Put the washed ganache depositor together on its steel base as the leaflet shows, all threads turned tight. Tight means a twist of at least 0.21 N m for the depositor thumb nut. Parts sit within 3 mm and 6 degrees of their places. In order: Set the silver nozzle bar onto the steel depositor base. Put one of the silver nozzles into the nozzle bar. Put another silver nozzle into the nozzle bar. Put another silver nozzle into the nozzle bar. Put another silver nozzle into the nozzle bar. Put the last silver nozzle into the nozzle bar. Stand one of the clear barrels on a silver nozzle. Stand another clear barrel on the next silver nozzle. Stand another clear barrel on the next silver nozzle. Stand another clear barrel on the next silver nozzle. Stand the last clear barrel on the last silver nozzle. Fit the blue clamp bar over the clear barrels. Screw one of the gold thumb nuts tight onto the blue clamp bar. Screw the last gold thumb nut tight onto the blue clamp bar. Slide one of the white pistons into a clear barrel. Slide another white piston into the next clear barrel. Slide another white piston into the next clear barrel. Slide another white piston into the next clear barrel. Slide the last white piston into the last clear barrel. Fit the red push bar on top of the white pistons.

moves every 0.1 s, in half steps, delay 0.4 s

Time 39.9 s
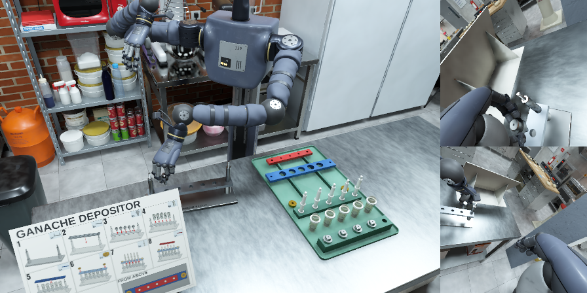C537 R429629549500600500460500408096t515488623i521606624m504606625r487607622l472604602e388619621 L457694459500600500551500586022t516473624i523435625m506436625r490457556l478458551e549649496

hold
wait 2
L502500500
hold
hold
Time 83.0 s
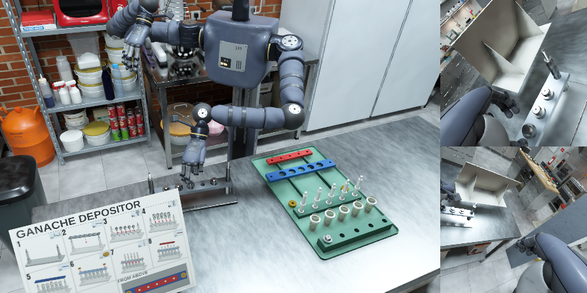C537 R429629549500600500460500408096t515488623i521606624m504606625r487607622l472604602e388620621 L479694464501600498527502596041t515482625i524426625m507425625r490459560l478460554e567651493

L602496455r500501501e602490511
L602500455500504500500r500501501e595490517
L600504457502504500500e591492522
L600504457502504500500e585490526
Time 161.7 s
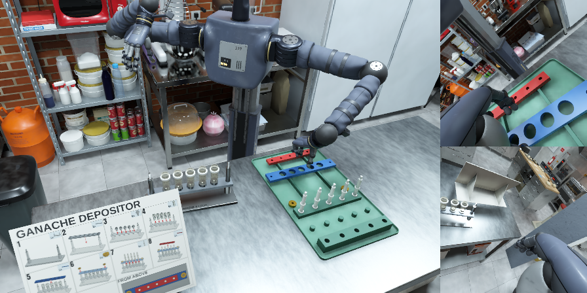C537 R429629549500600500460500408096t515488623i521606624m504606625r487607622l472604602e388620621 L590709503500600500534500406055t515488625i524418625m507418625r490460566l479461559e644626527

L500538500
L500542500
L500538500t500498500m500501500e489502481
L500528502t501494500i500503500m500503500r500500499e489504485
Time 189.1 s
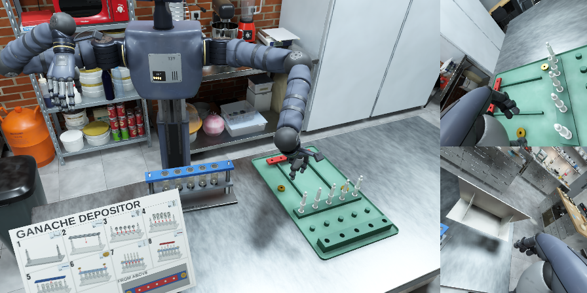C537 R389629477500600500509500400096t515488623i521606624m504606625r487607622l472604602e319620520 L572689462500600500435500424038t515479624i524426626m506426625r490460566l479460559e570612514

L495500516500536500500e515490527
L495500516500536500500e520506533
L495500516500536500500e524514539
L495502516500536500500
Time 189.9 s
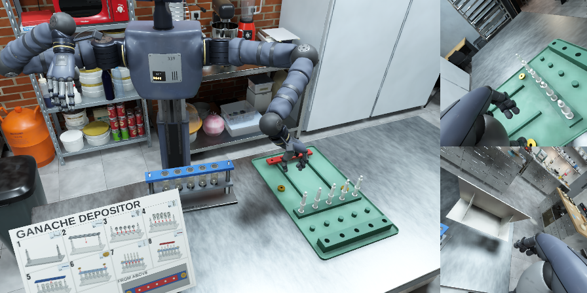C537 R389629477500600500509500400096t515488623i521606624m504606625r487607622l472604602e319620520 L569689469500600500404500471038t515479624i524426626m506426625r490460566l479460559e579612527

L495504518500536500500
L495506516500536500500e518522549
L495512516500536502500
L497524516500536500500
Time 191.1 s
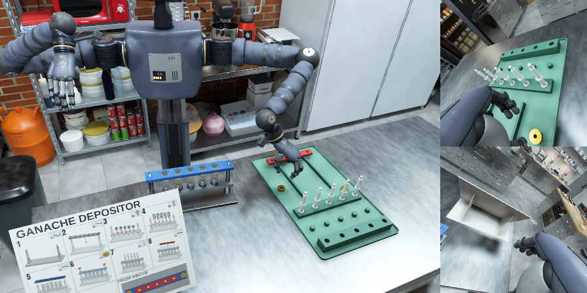C537 R389629477500600500509500400096t515488623i521606624m504606625r487607622l472604602e319620521 L567706477500600500409500541038t515479624i524426626m506426625r490460566l479460559e586622546

hold
L498510502
L496528508e498522500
L496540510
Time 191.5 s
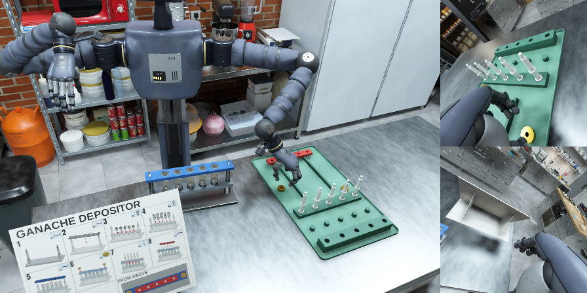C537 R389629477500600500509500400096t515488623i521606624m504606625r487607622l472604602e319620520 L567713477500600500409500541038t515479624i524426626m506426625r490460566l479460559e586624543

L498540508
L498532500
L500526500
L500516500
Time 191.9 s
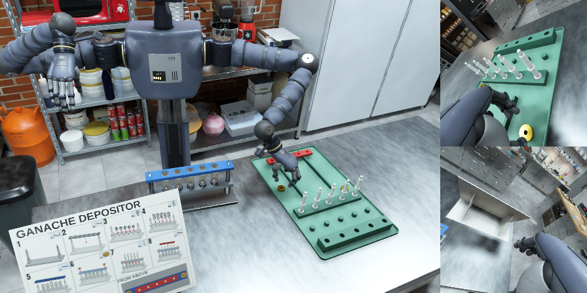C537 R389629477500600500509500400096t515488623i521606624m504606625r487607622l472604602e319620520 L566716478500600500409500541038t515479624i524426626m506426625r490460566l479460559e585626543

L500506500
hold
hold
Lt500496500i500506499m500505500
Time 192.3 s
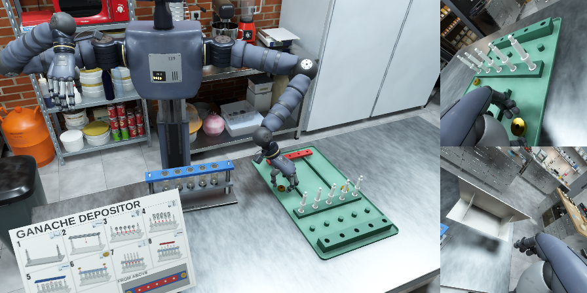C537 R389629477500600500509500400096t515488623i521606624m504606625r487607622l472604602e319620520 L566723479500600500409500541038t515479624i524426626m506426625r490460566l479460559e584629540

L500500500i500506499
Li500505500m500505500
Lt500497500i500503500m500505500
Li500503500m500505500
Lt500497500i500504500m500505500
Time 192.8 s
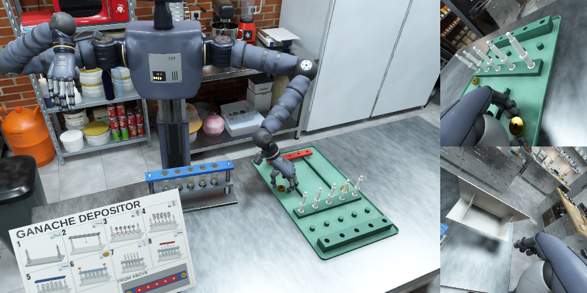C537 R389629477500600500509500400096t515488623i521606624m504606625r487607622l472604602e319620520 L566724479500600500409500541036t515479624i524428625m506427625r490460566l479460559e584629540

Lt500502500i500504500m500505500
Lt500499500i500499500m500501500
Lt500492498i499501499m500502498r500500498l500500499
Lt501485497i499504499m500504498r500500497l500500497
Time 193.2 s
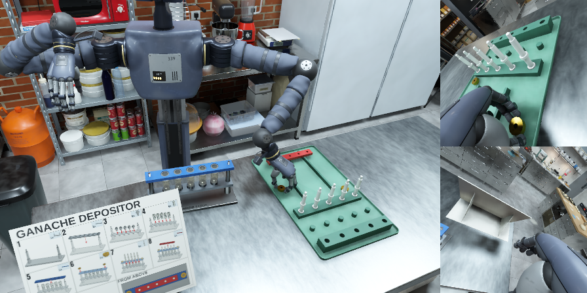C537 R389629477500600500509500400096t515488623i521606624m504606625r487607622l472604602e319620520 L566724479500600500409500541026t515475624i524434625m506434625r490460566l479460559e584629540

Lt501485496i499506498m500506497r500500497l501500497
Lt501486497i499508498m500508497r500500497
Lr500500497l501499498
Lt501486496r500500497l500500498
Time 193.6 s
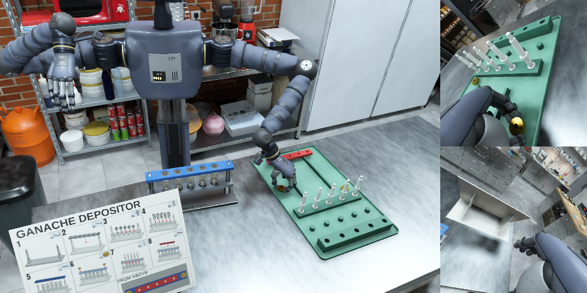C537 R389629477500600500509500400096t515488623i521606624m504606625r487607622l472604602e319620520 L566724479500600500409500541023t515474624i523435625m506436625r490460565l478460559e584629540

Lt501485496r500500497l500500498
L500486500t501484496i499508498r500499497l500500498
L500460500l500499498
L500432500r500499498l500499498
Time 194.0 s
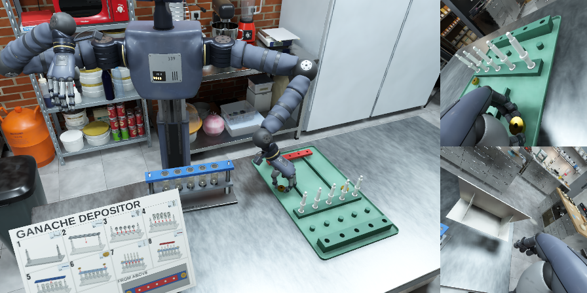C537 R389629477500600500509500400096t515488623i521606624m504606625r487607622l472604602e319620520 L566724479500600500409500541022t515473624i523436625m506436625r490460561l479460555e584629540

L500410500r500499498l500499498
L500398500
L500396500
L500396500r499499499
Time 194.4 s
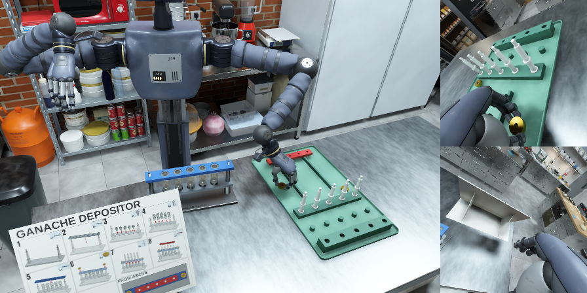C537 R389629477500600500509500400096t515488623i521606624m504606625r487607622l472604602e319620520 L566718479500600500409500541021t515472624i523435625m506436625r490459558l478459553e585628542

L500396500
L500404500
L500420500e499484512
L500444500e498486504
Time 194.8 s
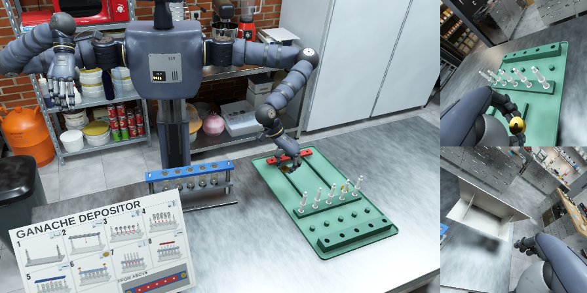C537 R389629477500600500509500400096t515488623i521606624m504606625r487607622l472604602e319620520 L566696479500600500409500541021t515472624i523436625m506436625r490459556l478459551e587624551

L500474500
L500494500
hold
hold
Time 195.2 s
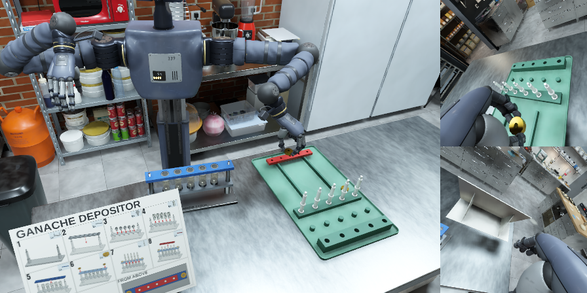C537 R389629477500600500509500400096t515488623i521606624m504606625r487607622l472604602e319620521 L566676479500600500409500541021t515472624i523436625m506436625r490458556l478459551e588620556

B500500496
B500500484
B500500466
R496500500 L496498498 B500500450
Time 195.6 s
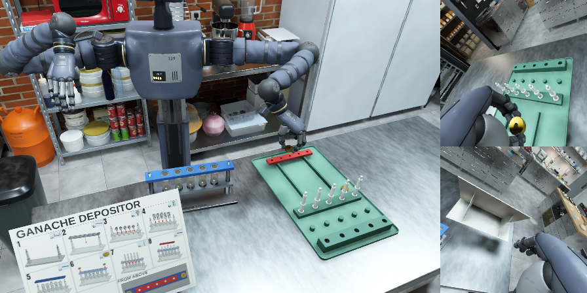C537 R389629477500600500509500400096t515488623i521606624m504606625r487607622l472604602e319620520 L566675479500600500409500541021t515472624i523436625m506436625r490458556l478459551e588620556

R494500502 L494498498 B500500441
B500500440
R498500502 B500500446
B500500458
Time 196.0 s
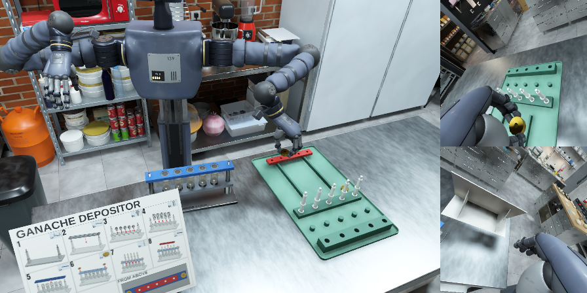C537 R383629481500600500502500400096t515488623i521606624m504606625r487607622l472604602e316620527 L559675471500600500412500547021t515472624i523436625m506436625r490458556l478459551e587620549

B500500474
R504500498 B497500491
R504500498 L504500500 B486500500
B471500502
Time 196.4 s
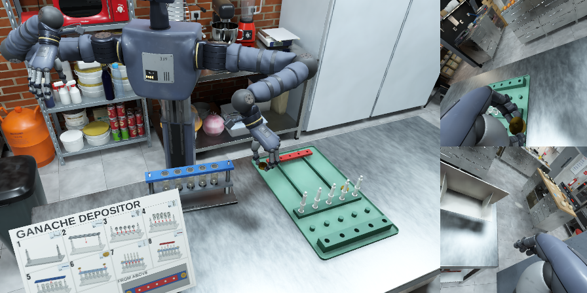C537 R366629494500600500485500401096t515488623i521606624m504606625r487607622l472604602e309620551 L538675453500600500421500562021t515472624i523436625m506436625r490458556l478459551e579619525

R503496512 B459500502
B454500501
B459500501
B472500500
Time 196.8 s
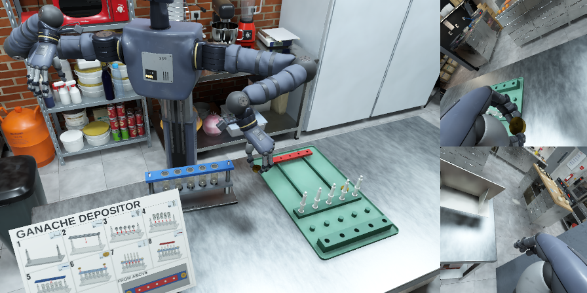C537 R365630499500600501482501402096t515488623i521606624m504606625r487607622l472604602e309620560 L535676453500600501423500564021t515472624i523436625m506436625r490458556l478459551e577620521

hold
hold
hold
hold
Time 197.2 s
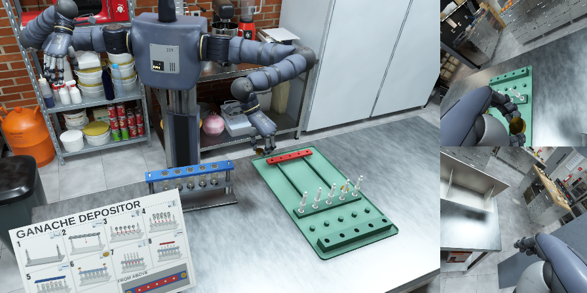C537 R369628521500600499482499402096t515488623i521606624m504606625r487607622l472604602e312620578 L540674475500600499423501564021t515472624i523436625m506436625r490458556l478459551e581620540

L501496512
hold
hold
hold
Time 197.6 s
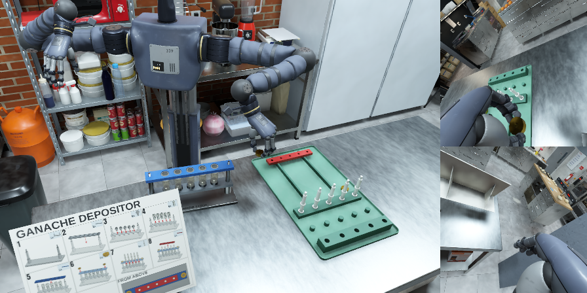C537 R369629518500600501482501402096t515488623i521606624m504606625r487607622l472604602e312620580 L539675472500600501423500564021t515472624i523436625m506436625r490458556l478459551e581620543

hold
hold
L470496499500496500500
L438496493500492500500
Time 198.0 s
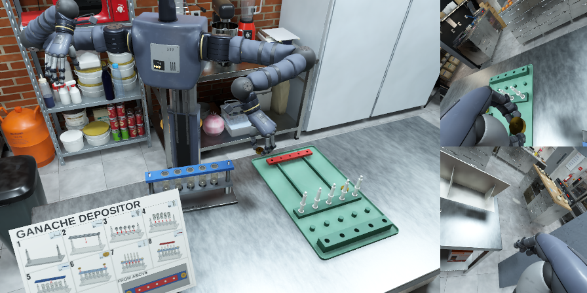C537 R369629520500600500482500402096t515488623i521606624m504606625r487607622l472604602e312620580 L540675474500600500423500564021t515472624i523436625m506436625r490458556l478459551e581620543

L413500484500490500500
L397500477500488500500
L391500477500486500500e419480396
L393500481500486500500e411482404
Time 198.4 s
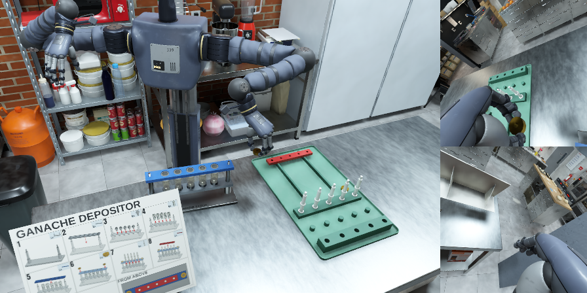C537 R369629520500600500482500402096t515488623i521606624m504606625r487607622l472604602e312620580 L535674473500600500422500562021t515472624i523436625m506436625r490458556l478459551e580619540

L393498483500486500500e404478413
L393498483500486502500e396462425
L391498481500488502500e385446436
L393498479500488500500e378456446
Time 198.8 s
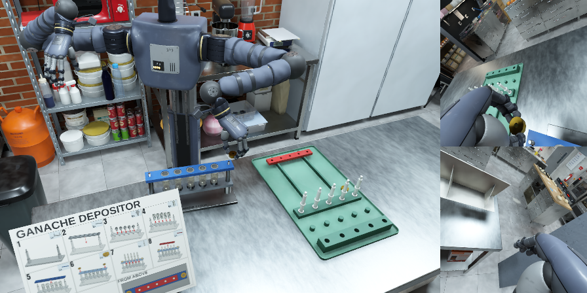C537 R369629519500600500482500402096t515488623i521606624m504606625r487607622l472604602e312620580 L513675468500600500416500554021t515472624i523436625m506436625r490458556l478459551e566615519

L393498479500486500500e378472456
L393500479500486500500e380482466
L393498479500486502500m499507498r500499500e383496474
L395498481500488502500e383498484
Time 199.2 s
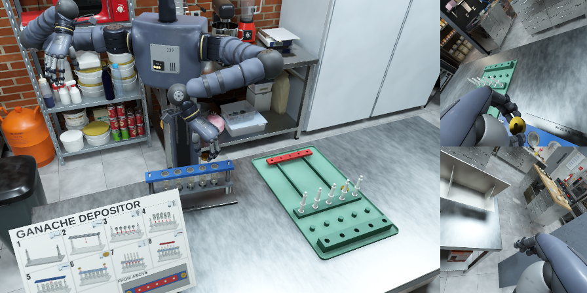C537 R369629520500600500482500402096t515488623i521606624m504606625r487607622l472604602e312620580 L489675464500600500411500545021t515472624i523436625m506436625r490458556l478459551e543607501

L397500483500488500500e384492496
L401502483500488500500e388508501
L427512486500490502500e422520502
L458524492
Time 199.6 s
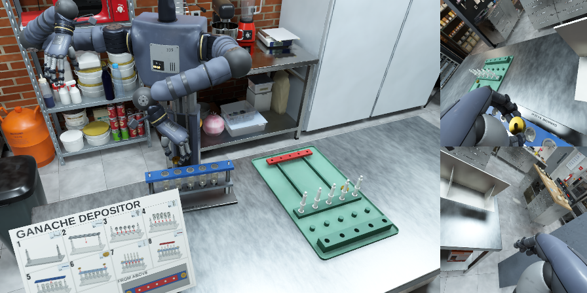C537 R369629520500600500482500402096t515488623i521606624m504606625r487607622l472604602e312620580 L465675460500600500406500535021t515472624i523435625m506436625r490457556l478459551e516603493

L484518495
hold
L502500500
hold
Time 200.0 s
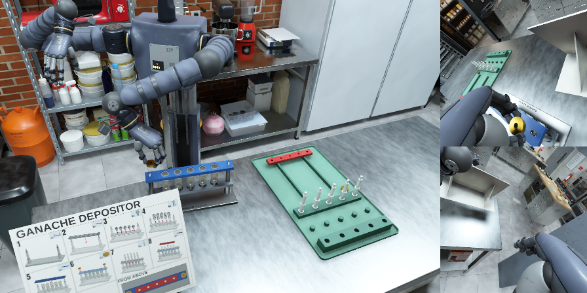C537 R368629520500600500482500402096t515488623i521606624m504606625r487607622l472604602e312620580 L446677456500600501404500527021t515472624i523435625m506436625r490457556l478459551e493605493

hold
L498510500
L500522500
L502522500
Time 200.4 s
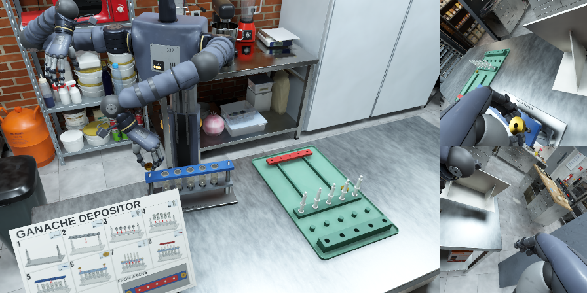C537 R369629520500600500482500402096t515488623i521606624m504606625r487607622l472604602e312620580 L445678456500600500404500527021t515472624i523435625m506436625r490457556l478459551e491607493

L502514500
L500510500
L500510500
L500512500
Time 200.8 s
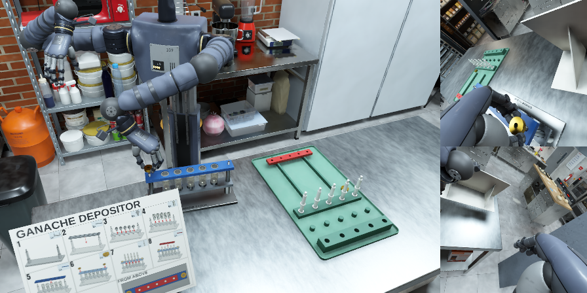C537 R369629520500600500482500402096t515488623i521606624m504606625r487607622l472604602e312620580 L445682456500600500404500527021t515472624i523435625m506436625r490457556l478459551e490608493

L500516500
hold
hold
hold
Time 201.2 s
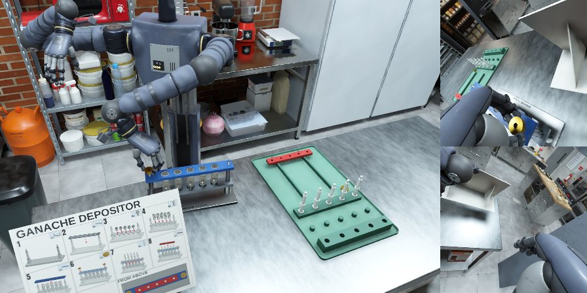C537 R369629520500600500482500402096t515488623i521606624m504606625r487607622l472604602e312620580 L445683456500600500404500527021t515472624i523435625m506436625r490457556l478459551e490610493

hold
L500498504500514500500
L502498502500530500500
L502498502500536500500
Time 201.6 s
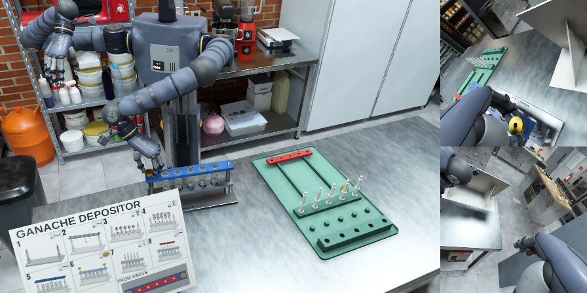C537 R369629519500600500482500402096t515488623i521606624m504606625r487607622l472604602e312620580 L445686456500600500404500528021t515472624i524435625m505437625r490457556l478459551e490611493

L502500500500534500500t499489497i499508498m500504499
L504500498498522500500t499496499i500503499m500501499e514486501
L508498496t500501500i500499500m500499500
L512500495t500501500i500497500m500497500
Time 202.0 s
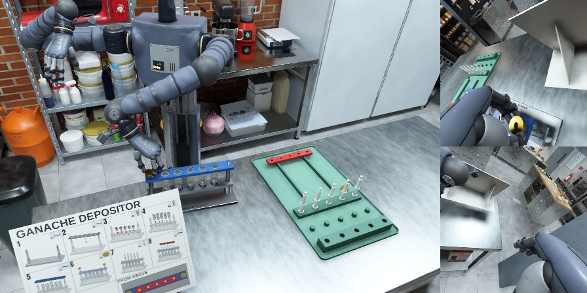C537 R369629520500600500482500402096t515488623i521606624m504606625r487607622l472604602e312620580 L445685456500600500409500541021t516472624i524434626m505437625r490457556l478459551e492610492

L516500493t500502499i500496500m500496500
L524500495t500501499i500495500m500495500
L530500497500498500500t499507499i500490500m500488500r500501502l500500503
L534498496500496500500t498504499r500502506l500501503
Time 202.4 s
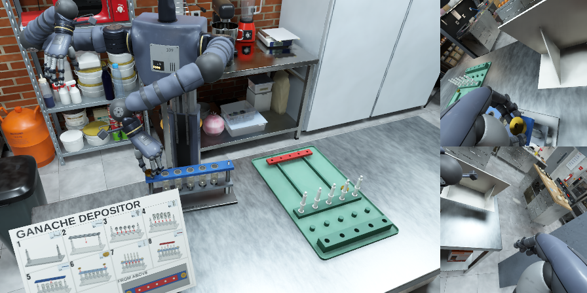C537 R368629520500600500482500402096t515488623i521606624m504606625r487607622l472604602e312620580 L446685455500600500415500553025t516475625i524434625m505436625r490457556l478459551e495608492

L536498492t497501500m501493500r500501504l501502506
L533500484500496498500t498495500
L527500475t500491500r500500502l500500503
L517500471498496500500t503487500l500500502
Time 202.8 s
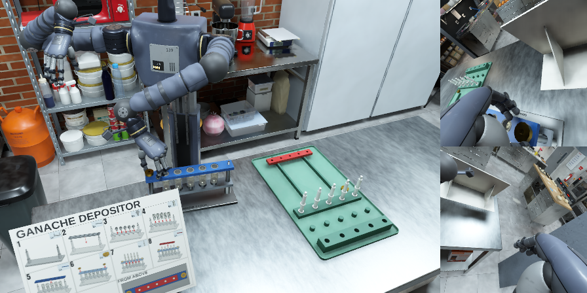C537 R368629520500600500482500402096t515488623i521606624m504606625r487607622l472604602e312620580 L450685455500600500415500553048t517488624i524425626m505426625r490458558l478459553e498607492

L507500470498494500500t507487500r500500502
L491500474t510490500r500500502
L479502483500496500500t510496501r500500502l501500501
L472502495500496500500r500500502e468504500
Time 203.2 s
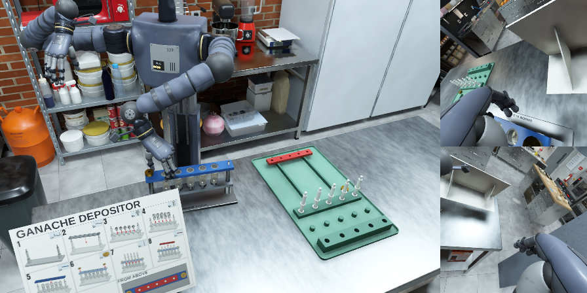C537 R369629520500600500482500402096t515488623i521606624m504606625r487607622l472604602e312620580 L456685452500600500414500551055t507492623i524422625m506422625r490459562l478460558e503607492

L470500507t503502501
L473498517500498500500t501504501r500501501
L479500523500496500500t498508501r500501501
L487502527t495510501
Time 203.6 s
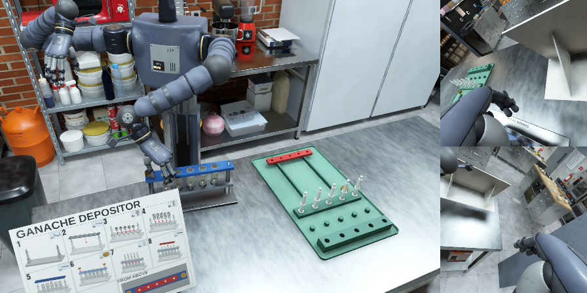C537 R369629519500600500482500402096t515488623i521606624m504606625r487607622l472604602e312620580 L454686448500600500413500549041t517478624i524422625m506422625r490459564l479461559e500609492

L497502530500498500500t493510500
L511500527t491508500
L525498519500498500500t491504499
L536498506t494501500
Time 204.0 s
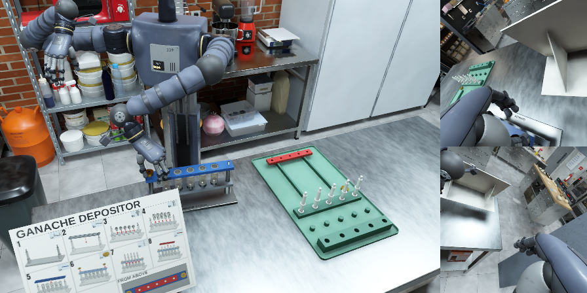C537 R369629519500600500482500402096t515488623i521606624m504606625r487607622l472604602e312620580 L448685450500600500411500546041t523478624i524422625m506422625r490460566l479461559e495609492

L538500492500498500500t496497500
L531502479500496500500t499495500
L521500473t502491500e508496500
L507500470500496500500t506490500
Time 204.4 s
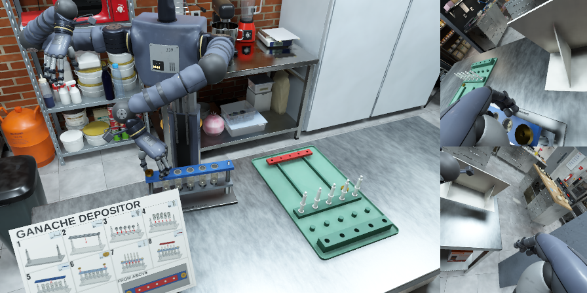C537 R368629520500600500482500402096t515488623i521606624m504606625r487607622l472604602e312620580 L451685455500600499411500545054t514491624i524422625m506422625r490460566l479461559e497608492

L493500472t510491501
L479502481t511496501
L466502492500496500500t511500501
L462502506t508504501
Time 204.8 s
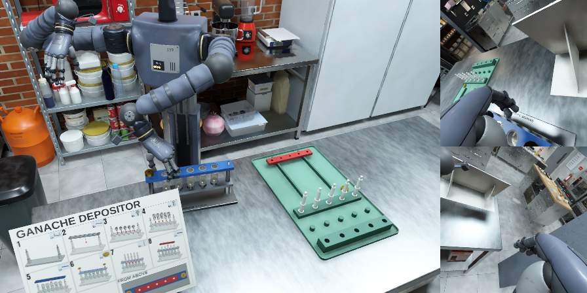C537 R369629520500600500482500402096t515488623i521606624m504606625r487607622l472604602e312620580 L456685452500600500410500544051t505488623i524422625m506422625r490460566l479461559e502608492

L463502518500498500500t505508501
L475502529500498500500t500511501
L490502534500498500500t496512501
L509500528500498500500t494510500
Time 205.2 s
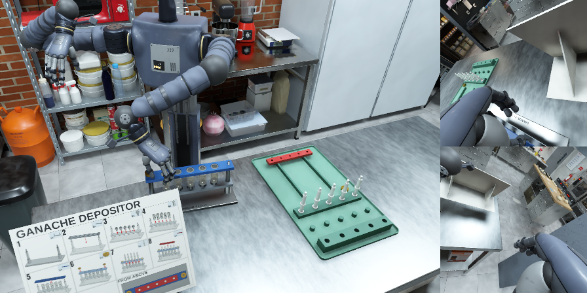C537 R369629519500600500482500402096t515488623i521606624m504606625r487607622l472604602e312620580 L453685448500600500409500541038t517475623i524422625m506422625r490460566l479461559e498609492

L523500521500498500500t493506500
L532500508500498500500t493501500
L534500494500498500500t494497500e524492499
L531500481500496500500t497493500e518490501
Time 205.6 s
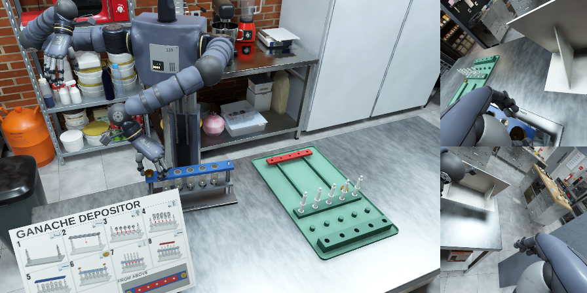C537 R368629520500600500482500402096t515488623i521606624m504606625r487607622l472604602e312620580 L448686454500600500408500540049t522486625i524422625m506422625r490460566l479461559e494610492

L525500473t500490500
L514500469500496500500t505487500
L497500470t510487500
L479502477500496500500t512492501
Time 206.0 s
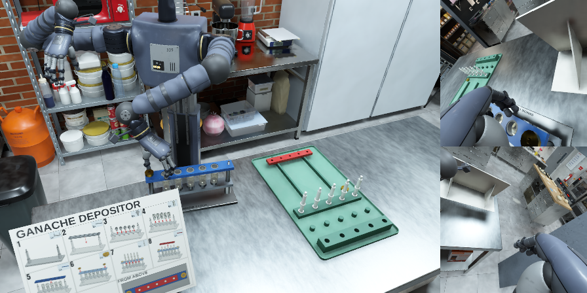C537 R369629520500600500482500402096t515488623i521606624m504606625r487607622l472604602e312620580 L454686455500600500408500539058t511496624i524422625m506422625r490460566l479461559e500608492

L467504488500496500500t511498501
L462502504t508503501
L463502518500498500500t506507501
L473502527500496500500t501510501
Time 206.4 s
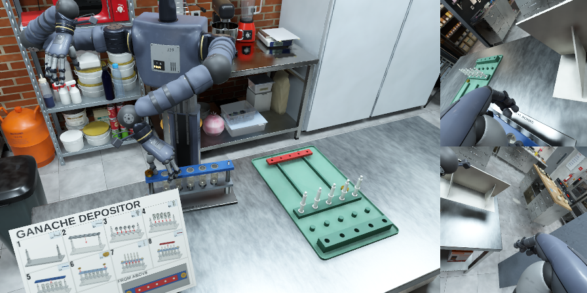C537 R369629520500600500482500402096t515488623i521606624m504606625r487607622l472604602e312620580 L456685450500600500407500537042t510480623i524422625m506422625r490460566l479461559e500609492

L486502531t496512501
L503502530500498500500t494511501
L519500525t493508501
L531500512500498500500t492503500
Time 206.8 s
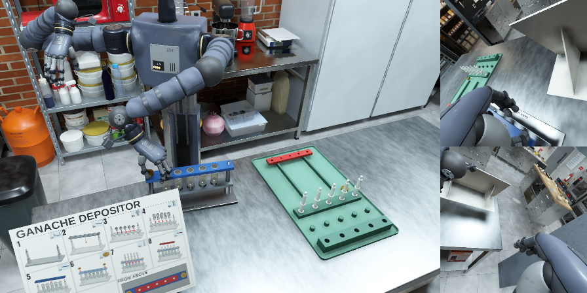C537 R369629519500600500482500402096t515488623i521606624m504606625r487607622l472604602e312620580 L450686451500600500406500534038t524475623i524422625m506422625r490460566l479461559e494610492

L536500500t491498500
L535500486500498500500t491492500
L529500475t495486500e514492501
L517500471500496500500t501484500
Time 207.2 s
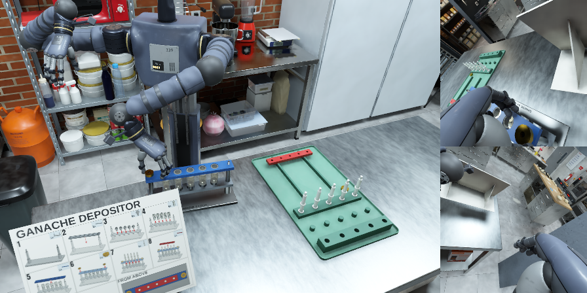C537 R368629520500600500482500402096t515488623i521606624m504606625r487607622l472604602e312620580 L451686456500600499406500533056t521493625i524422625m506422625r490460566l479461559e495610492

L502498468t507485500
L481502475500496500500t510490500
L467502486t510496501
L462500504500498500500t507501501
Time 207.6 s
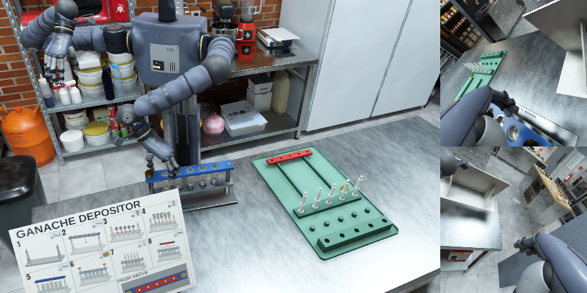C537 R369629520500600500482500402096t515488623i521606624m504606625r487607622l472604602e312620580 L457686454500600500405500532054t505491624i524422625m506422625r490460566l479461559e500609492

L465500516500496500500t505507501
L473502527t502511501
L482502531t497515502
L491502524t493515502
